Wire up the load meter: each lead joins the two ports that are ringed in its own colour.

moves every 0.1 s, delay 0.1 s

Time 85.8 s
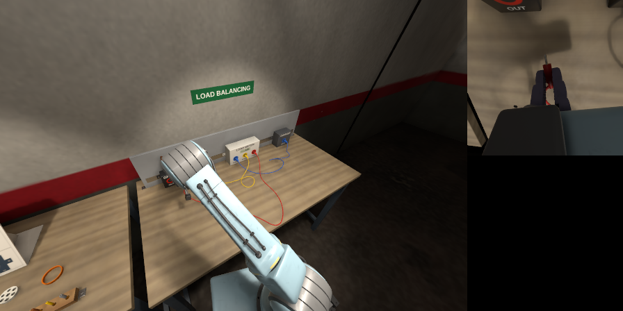C539 R425670392475591533581501559011e463573319

R488503511502508501500
R496501505501504500500
R499501502
hold
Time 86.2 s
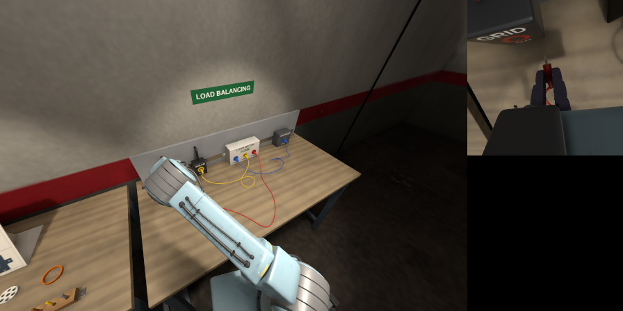C539 R419670396479590538587500549011e458578317

hold
hold
hold
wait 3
R501500501
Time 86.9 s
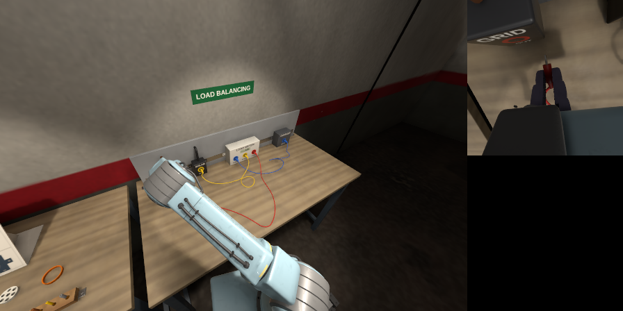C539 R420671397479590538587500549011e458578317

hold
hold
hold
R492502498500501501500
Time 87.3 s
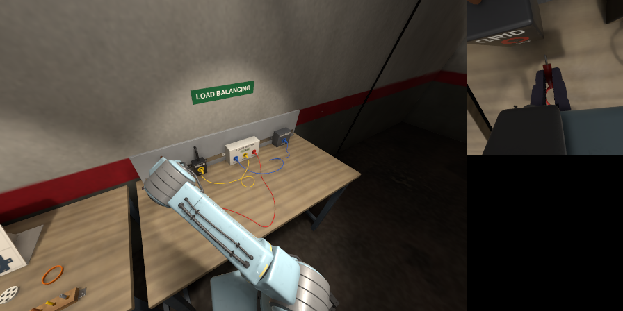C539 R420671397479590538587500549011e459578317

R483505497
R476508497
R474508498
R481505503501500500500
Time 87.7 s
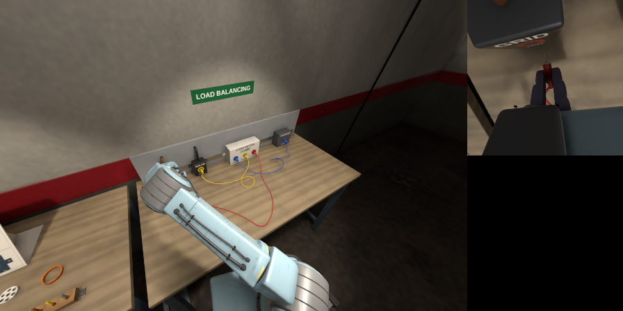C539 R411674396478590538588501548011e454585315

R489502507
R495500509
R496500508
R496500506
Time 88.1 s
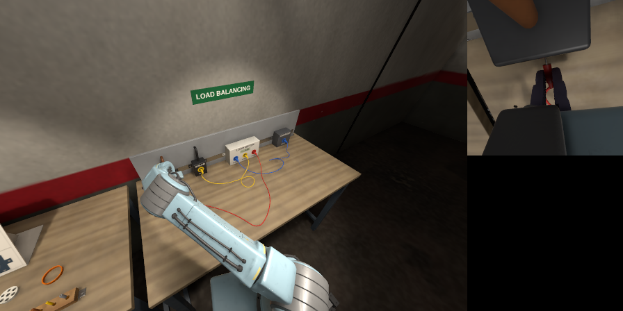C539 R407674399478590538588500548011e453590317

R497500506
hold
hold
R499500503
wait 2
R498500505
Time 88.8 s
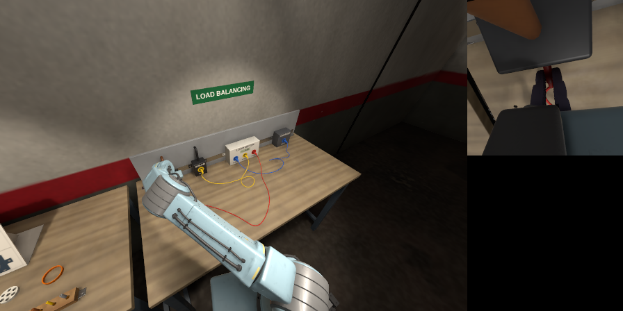C539 R407674400479590538588500548011e453591317

R496500506
hold
R497500505
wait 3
R496500506
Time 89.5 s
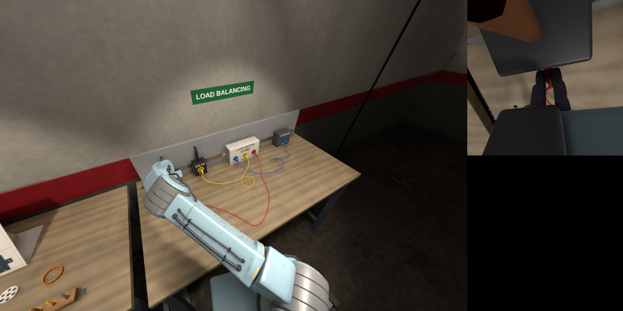C539 R406674400479590538588500548011e452592318

R496500507
hold
hold
hold
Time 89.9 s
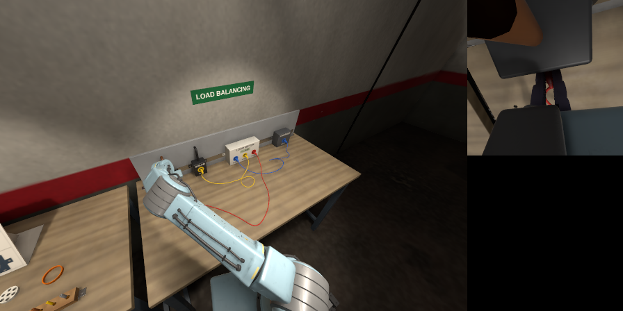C539 R406674401479590538588500548011e452592318

hold
hold
R497500506
R496500507
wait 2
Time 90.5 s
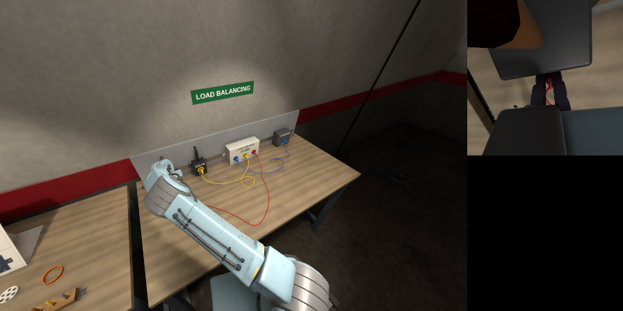C539 R406674401479590538588500548010e452593319

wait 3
R496500506
hold
R496501507
hold
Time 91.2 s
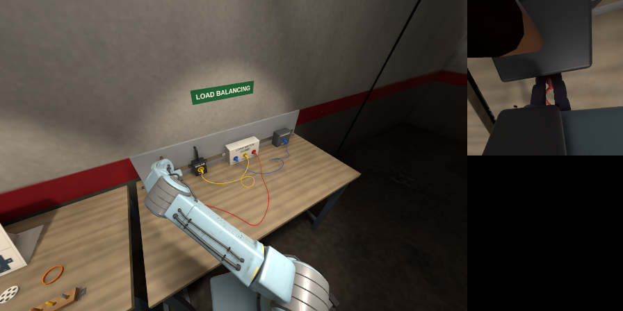C539 R405674402479590538588500548011e452593319

hold
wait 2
R496501507
R495501508
hold
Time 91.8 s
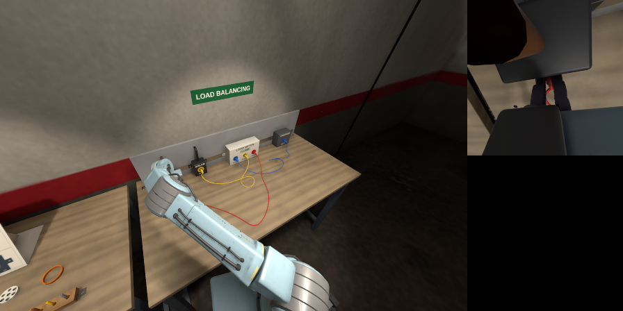C539 R405674402479590538588500548011e452594319

hold
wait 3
R498502503
R500502500501499501511
hold
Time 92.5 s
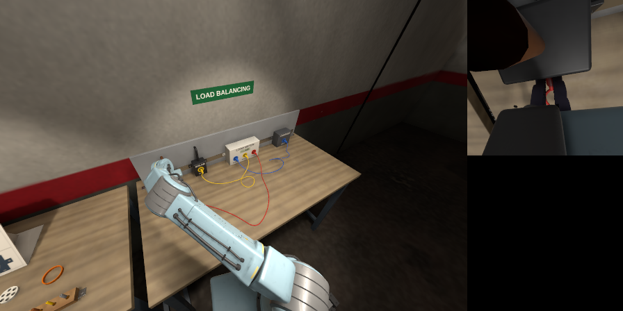C539 R405674402479590538588500548013e453593319

R500501500
hold
R501500499
R503500493
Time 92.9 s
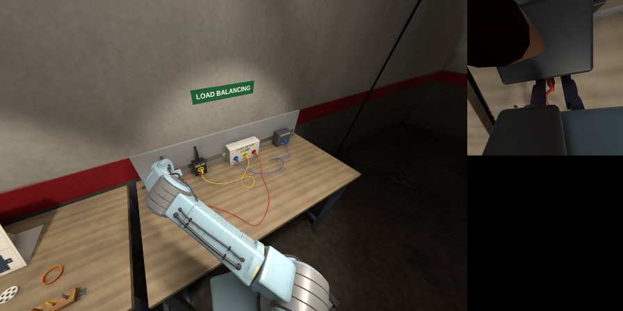C539 R405674402478590538587501548022e453593319

R506500487
R508499484
R509500485
R507500490
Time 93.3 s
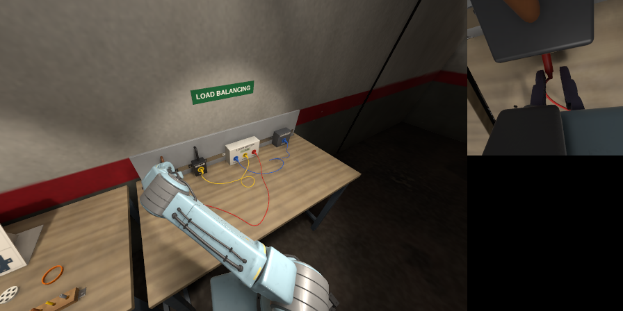C539 R408674396478589539587501548022e453586315

R506501493
hold
R503501495499500499487
hold
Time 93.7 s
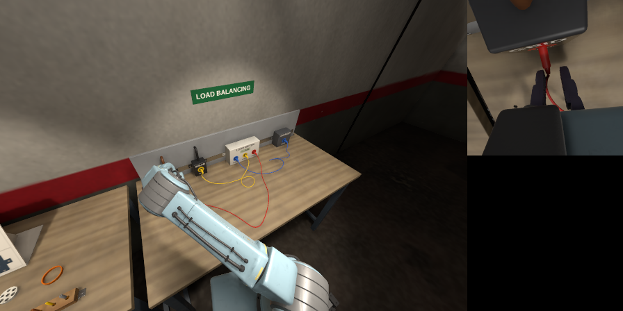C539 R409674396478589540587500549018e454585314

hold
hold
hold
R501501496
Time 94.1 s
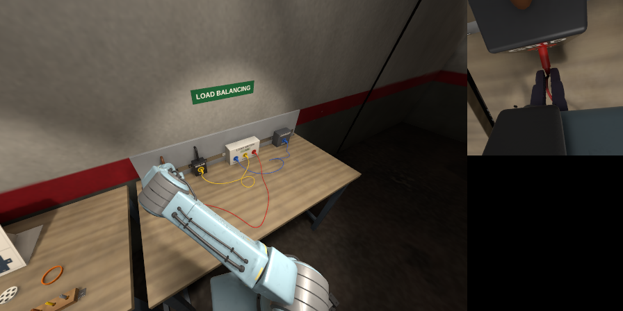C539 R410674396478589540587500549008e454585314

R500501498
R499501500
R498501503499500499497
R496501505
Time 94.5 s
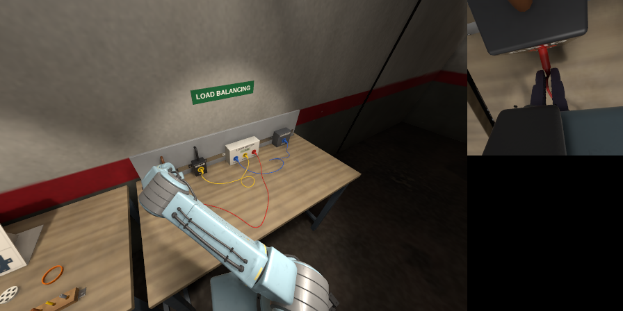C539 R409674397479590539588500548009e453587315

R495501508
R494500509
R493500511
R493501511501499501500
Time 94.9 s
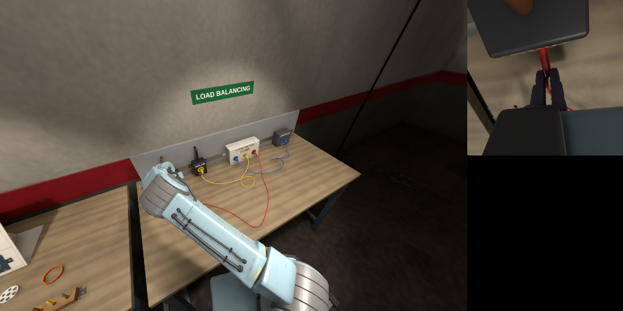C539 R408674397480591537588500547007e452588316

hold
hold
R496500506e499502499
R498500502503499502514
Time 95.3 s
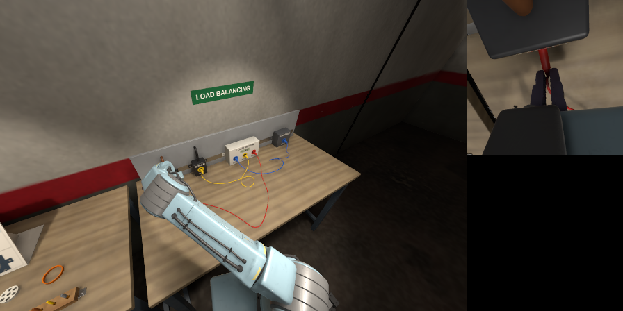C539 R409674397480591537588500548007e452588315

R499500501
hold
hold
hold
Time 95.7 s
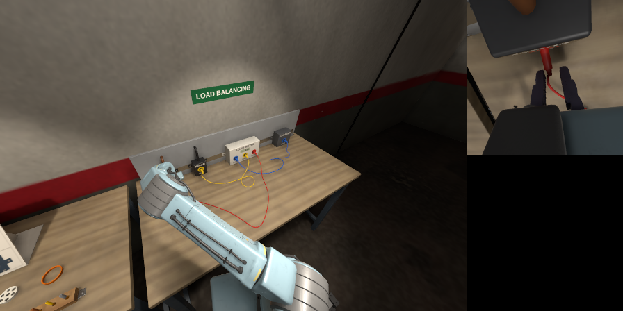C539 R408674396478590539588501548022e453587315

hold
R500494499
R500487495500500500505
R504476488
R508468481501500500522
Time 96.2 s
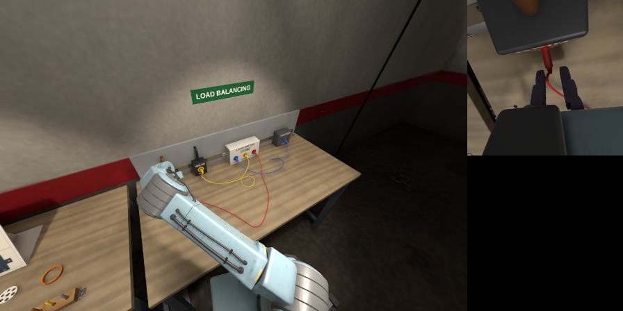C539 R409670395478590539588501548024e454582312

R514464473502500500500
R519465466502500501527
R520467463502500501500
R520468463502500501519
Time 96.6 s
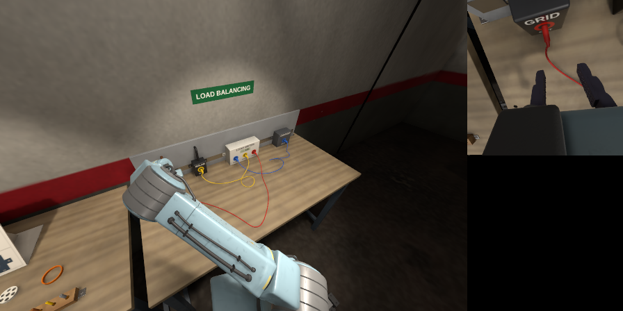C539 R416655382477588541588500548056e460563299

R516474471502500501500
R512481480502500501505
R507489487
R504494492
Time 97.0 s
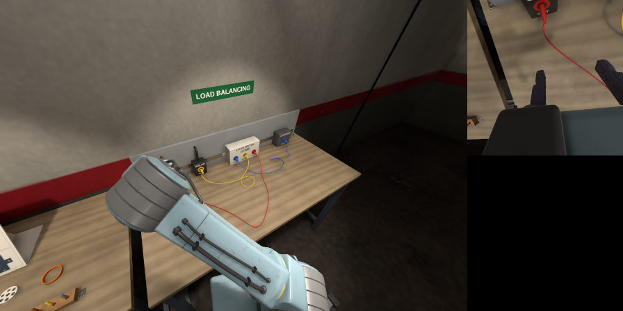C539 R422644370476586544588500548072e466552290

R502497497
hold
hold
hold
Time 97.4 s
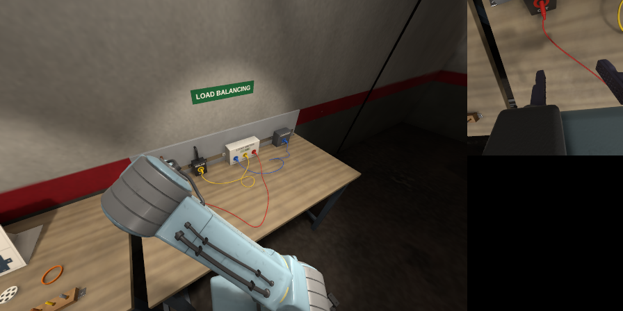C539 R423643369476587544588500548072e467551289

hold
hold
hold
hold
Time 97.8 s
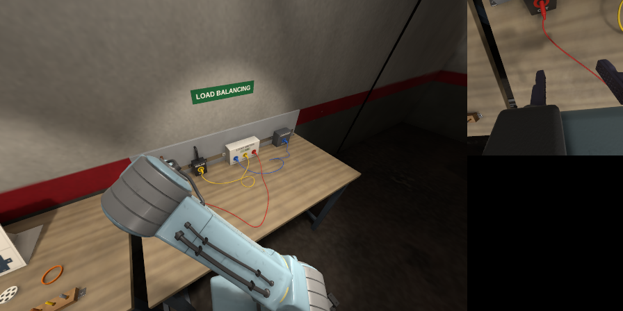C539 R423643369476587544588500548072e466551289

hold
hold
hold
hold
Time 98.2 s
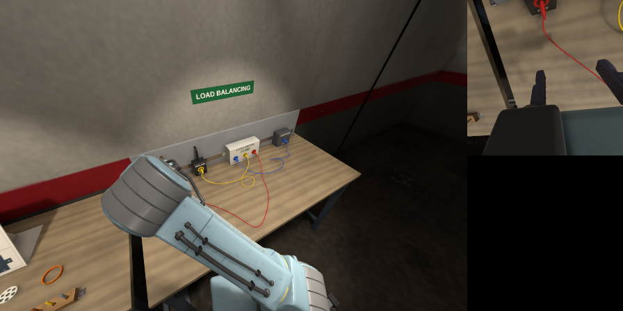C539 R423643369476587544588500548072e466551289

done
